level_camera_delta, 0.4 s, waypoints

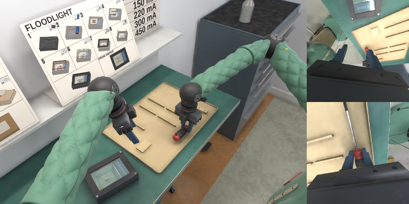R 137 831 727, 0 100 0, 76 0 -65, 26. L -79 630 532, 34 94 7, -21 0 98, 62. Camera 863, -1 68 74, 100 2 0

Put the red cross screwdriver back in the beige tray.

R500510500500500500474 L500501499500500499500
